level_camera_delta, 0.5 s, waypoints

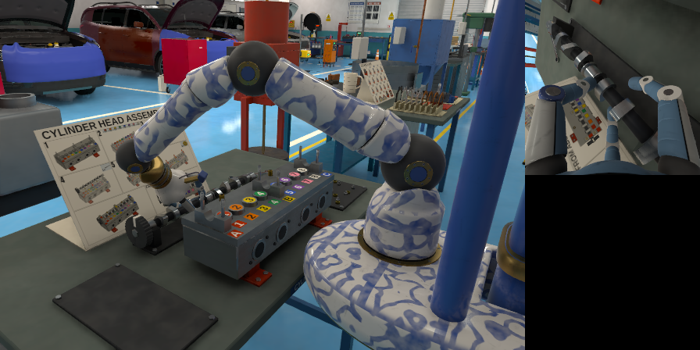R -170 452 925, 39 72 57, -41 69 -59, 54, tips 0 -35 147, 30 18 147, -30 18 147. Base. Camera 507, 1 37 93, 100 -2 0

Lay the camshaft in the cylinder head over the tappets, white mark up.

R500500500500500500487t500500500i491495500m509495500 B500500500
